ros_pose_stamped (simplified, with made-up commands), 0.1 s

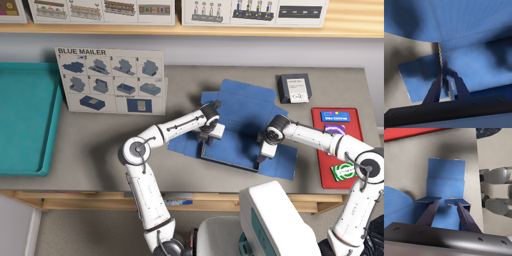R 436 -84 885, 0 1 -100, -96 29 0, 59. L 497 140 818, -1 1 -100, -29 -96 0, 36. Base. Camera 8 183 2127, 39 1 -92, 4 -100 1
right_pose: {position: {x: 0.4364, y: -0.0844, z: 0.8849}, orientation: {x: -0.597, y: 0.802, z: 0.003, w: 0.004}}
right_gripper: {position: 0.0587}
left_pose: {position: {x: 0.4970, y: 0.1396, z: 0.8185}, orientation: {x: -0.989, y: 0.145, z: 0.005, w: 0.002}}
left_gripper: {position: 0.0360}
base: {forward: 0.0000, left: 0.0000, turn_left: 0.000}

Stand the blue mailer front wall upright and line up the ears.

right_pose: {position: {x: 0.4300, y: -0.0859, z: 0.8713}, orientation: {x: -0.599, y: 0.801, z: 0.000, w: -0.002}}
right_gripper: {position: 0.0597}
left_pose: {position: {x: 0.4986, y: 0.1398, z: 0.8165}, orientation: {x: -0.989, y: 0.145, z: 0.003, w: 0.001}}
left_gripper: {position: 0.0000}
base: {forward: 0.0001, left: 0.0000, turn_left: 0.000}
